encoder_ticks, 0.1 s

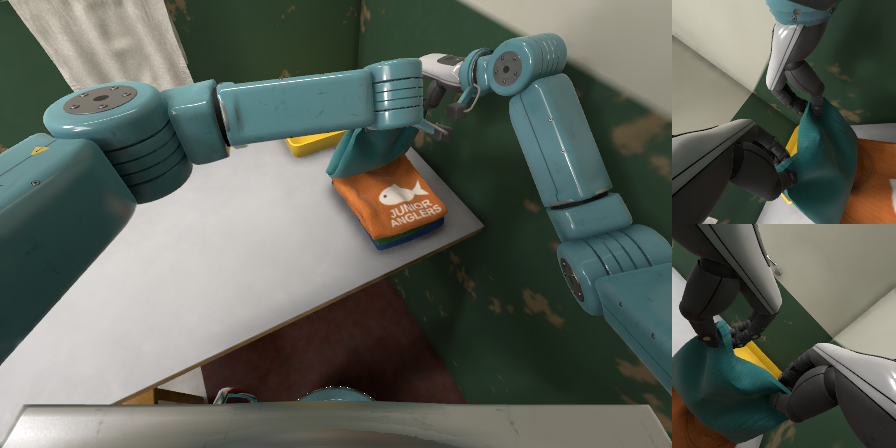R joints 52 20 -24 86 41 -65 -7, 654 -157 238, 29 14 -95, 81 48 32, 2, tips 18 40 123, 21 58 125, 5 57 125. L joints 87 -2 -88 76 26 -84 75, 598 -62 238, 29 14 -95, -96 8 -28, 3, tips 16 -40 122, 21 -59 125, 4 -58 124. Torso joints 330. Base. Head 0 56. Camera 131 0 594, 56 0 -83, 0 -100 0
2639,2279,1777,3023,2514,1310,1971,2,18,40,123,21,58,125,5,57,125,3033,2025,1047,2911,2346,1097,2896,3,16,-40,122,21,-59,125,4,-58,124,330,0,0,2048,2048,2687

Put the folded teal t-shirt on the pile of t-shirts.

2609,2297,1777,3056,2514,1295,1980,0,19,62,113,20,41,118,5,50,121,3012,2017,1047,2924,2348,1083,2909,0,18,-60,113,20,-43,118,4,-51,121,330,0,0,2048,2048,2686
